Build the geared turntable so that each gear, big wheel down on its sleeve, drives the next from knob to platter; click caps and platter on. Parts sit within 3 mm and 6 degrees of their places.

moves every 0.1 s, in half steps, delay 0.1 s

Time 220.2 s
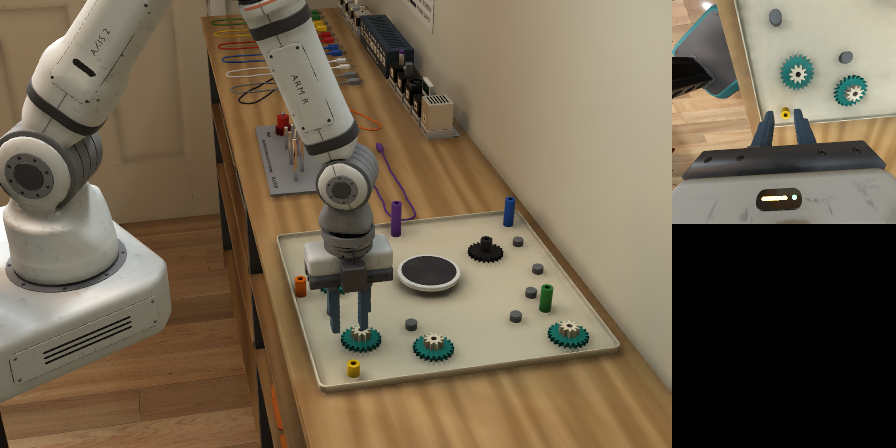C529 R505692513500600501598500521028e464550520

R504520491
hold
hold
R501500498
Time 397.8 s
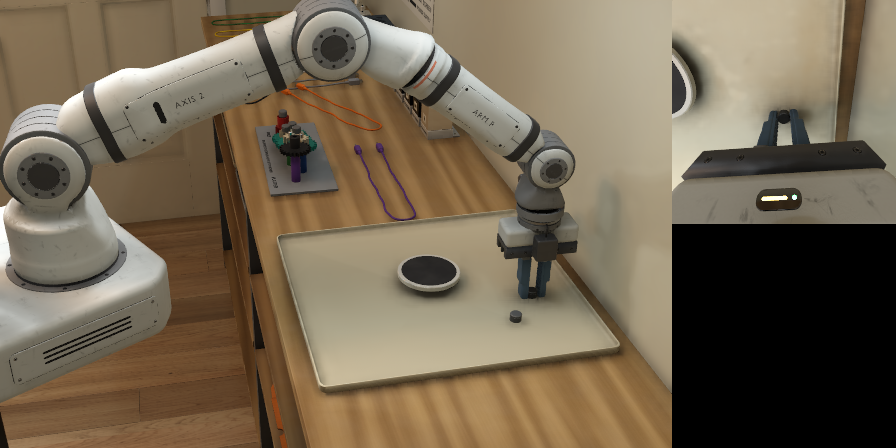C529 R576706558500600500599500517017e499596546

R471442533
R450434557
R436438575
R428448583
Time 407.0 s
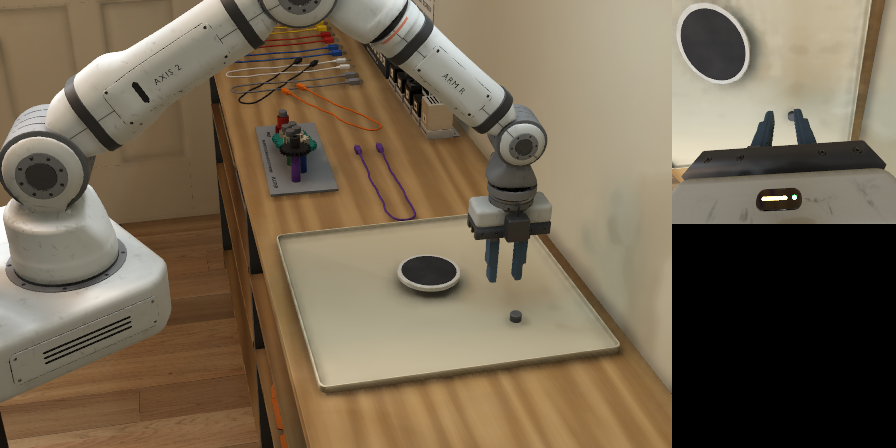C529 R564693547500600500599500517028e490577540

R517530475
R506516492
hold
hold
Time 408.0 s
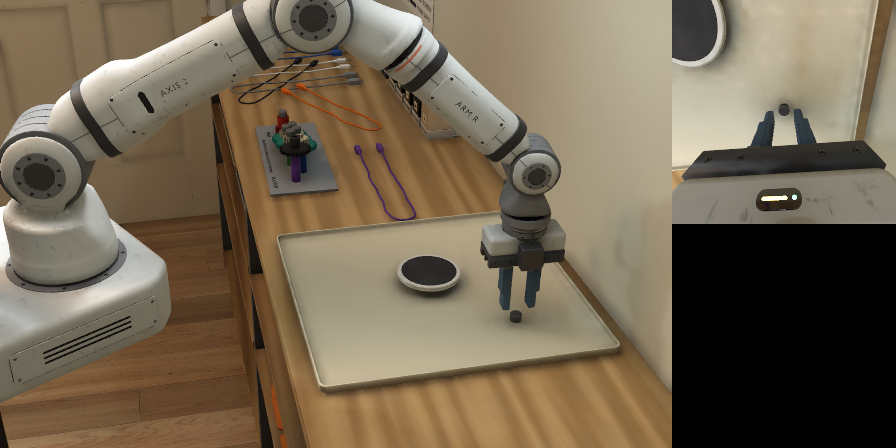C529 R567701542500600500599500517028e495584537

R500526500
R500516500
hold
R500502500
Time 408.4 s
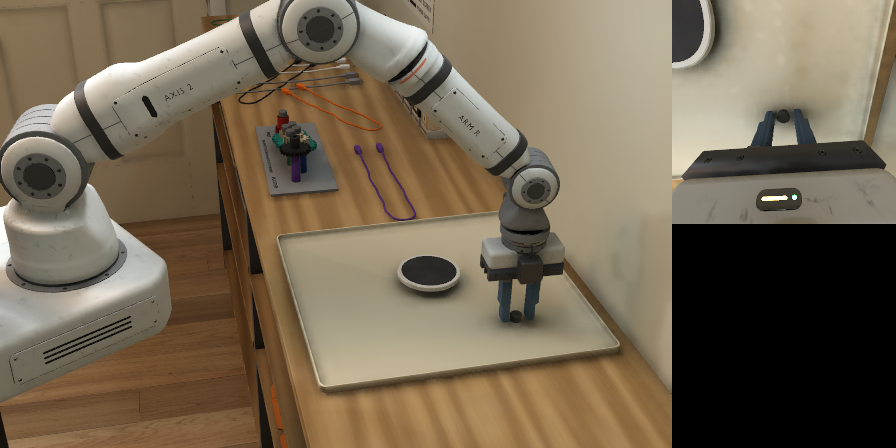C529 R567705542500600500599500517028e496588537

R500500500500500500481
hold
hold
hold
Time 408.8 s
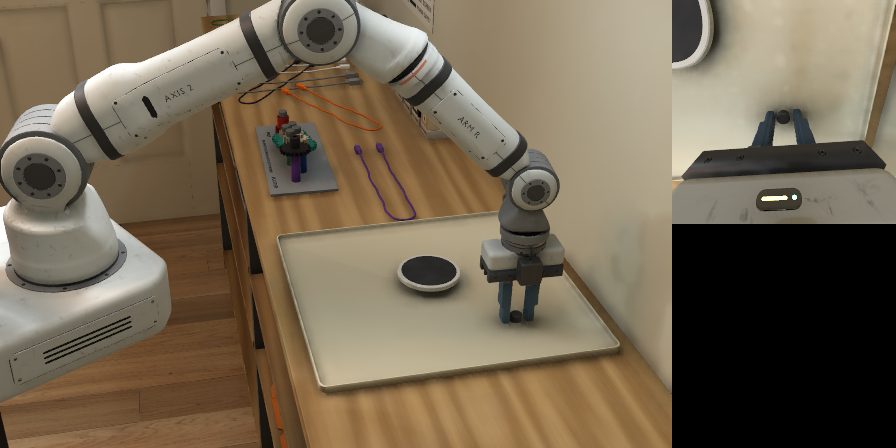C529 R567706542500600500599500517022e496588537

hold
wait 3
R497482503
R494464510
R477446534
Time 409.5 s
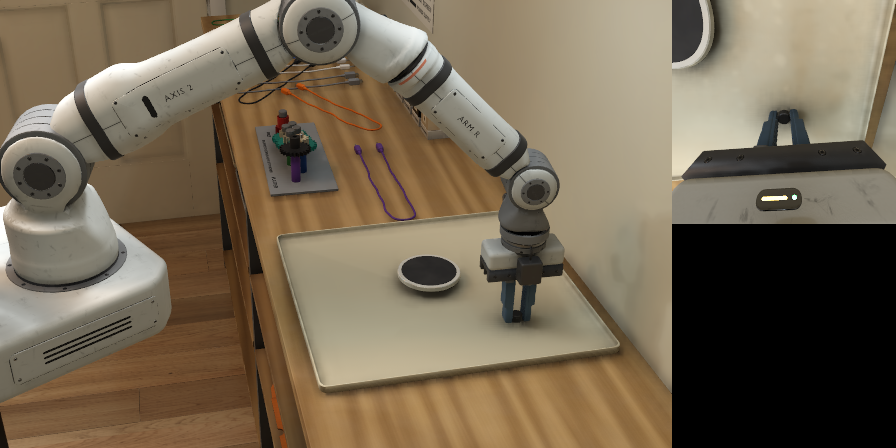C529 R567705542500600500599500517017e496587537

R457440560
R445442579
R440452587
R437462589
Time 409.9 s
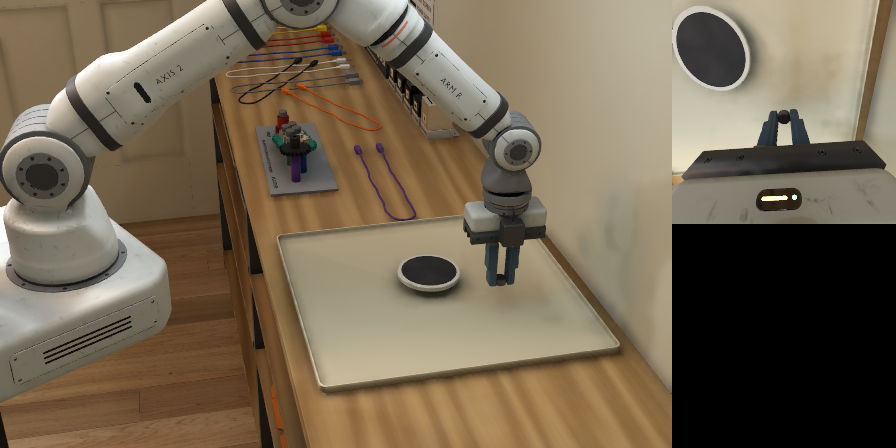C529 R560694553501600500599499517017e489576543

R435466592
R435468594
R435472594
R435476592
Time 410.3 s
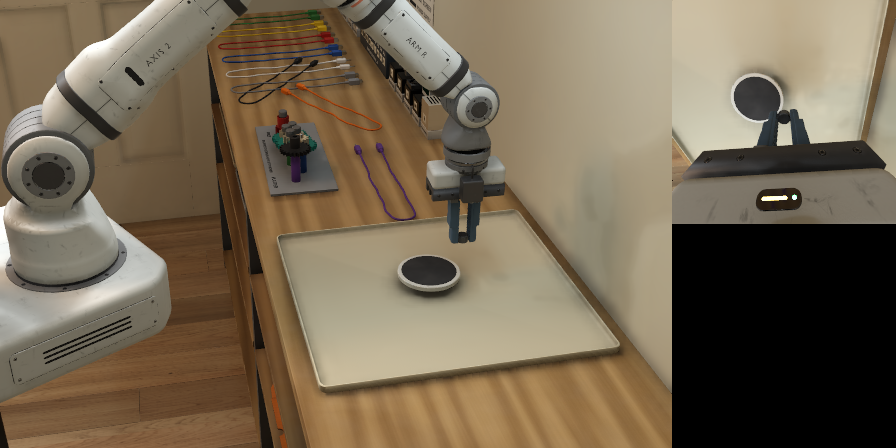C529 R547687571501600500599499517017e480567552

R435478592
R435480594
R434480596502498501500
R434482596
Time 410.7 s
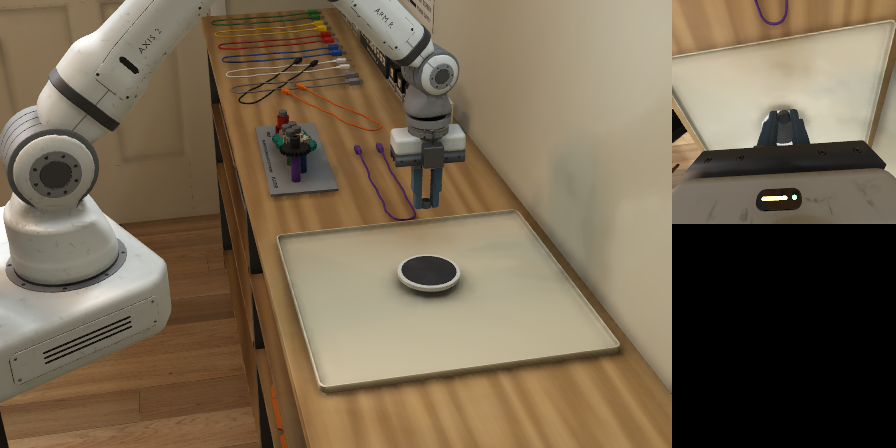C529 R534682590501600499599500517017e471562561

R435484594
R435486594
R432486595
R432488595
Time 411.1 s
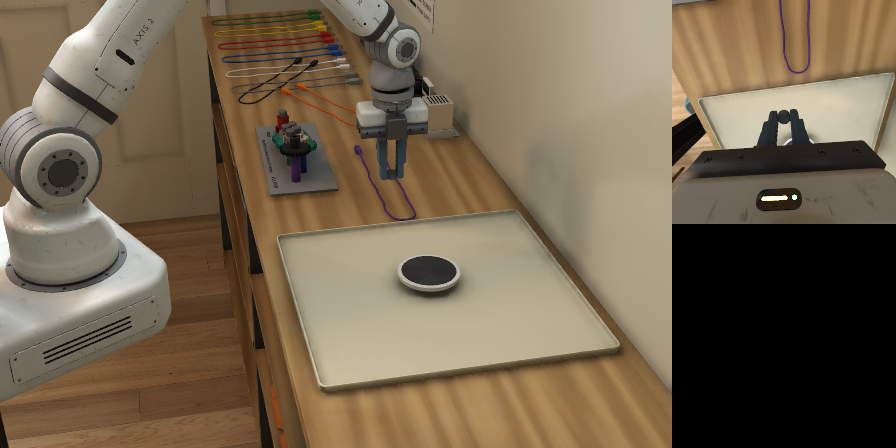C529 R521679610501600500598499518017e463559570

R432490595
R434492596
R434494596501498503500
R432496595
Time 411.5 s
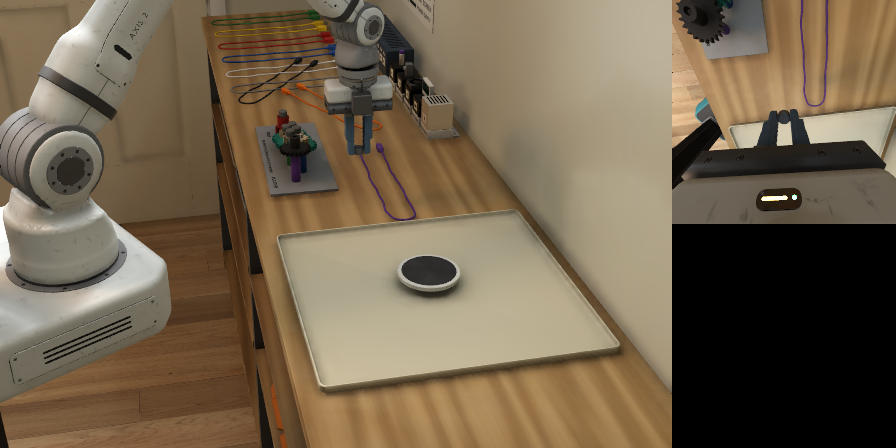C529 R507677629501600500598499518017e455559579

R432500595
R434504596
R435508594
R438516587
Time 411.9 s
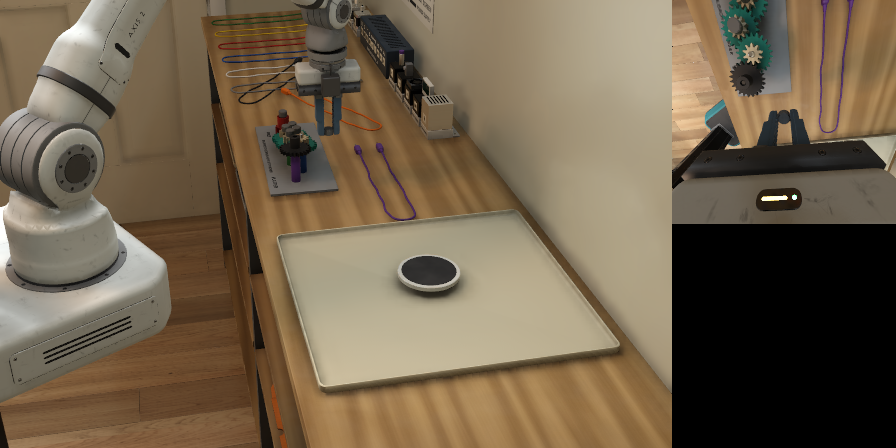C529 R493677649500600500598500519017e449563589

R444522576
R463526552
R479526528
R494516510
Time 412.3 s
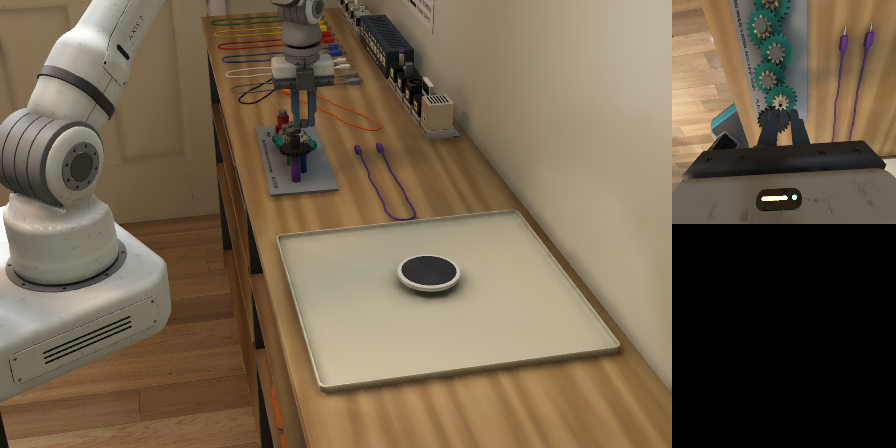C529 R483681664500600500598500519017e445569598

hold
hold
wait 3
R499500497
R499502497
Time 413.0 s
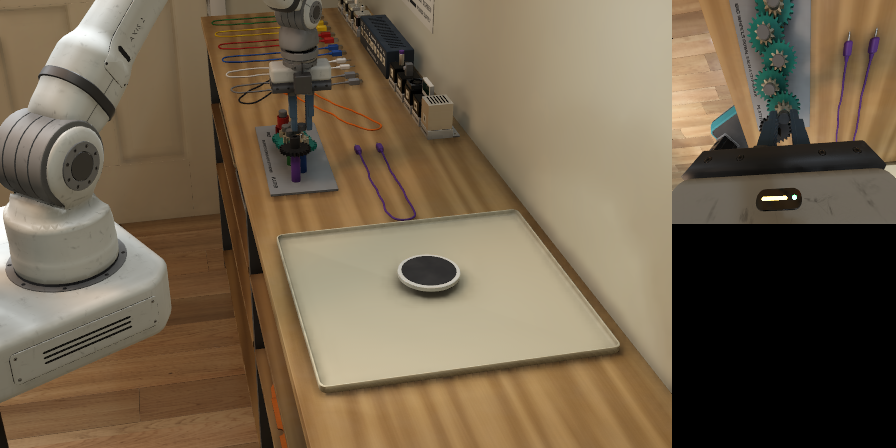C529 R482683665500600500598500519017e445570599

R499506497
R499510497
R500510500
R500510500
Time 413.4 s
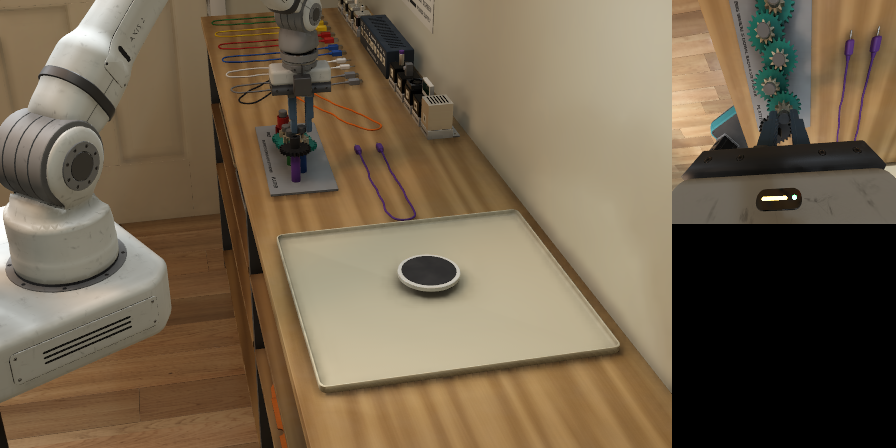C529 R482684665500600500598500519017e445571600

R500510500
R500512500
R500510500
R500510500
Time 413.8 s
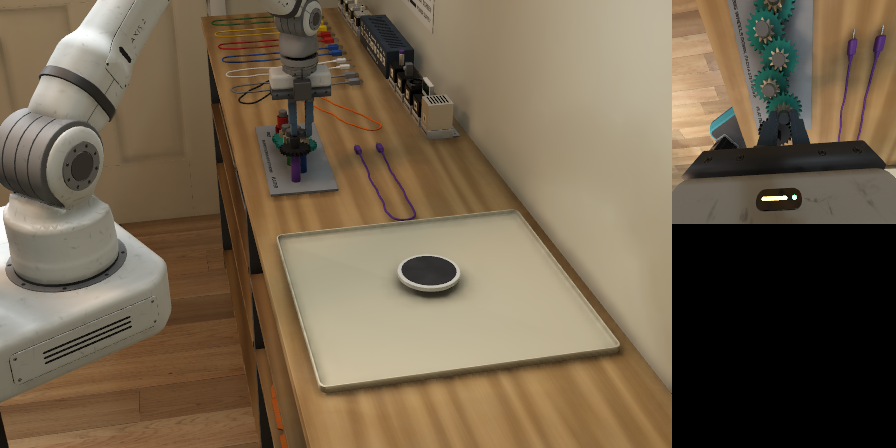C529 R482686665500600500598500519017e446572600

R501512498
R501516498
R501516498498500499500
hold
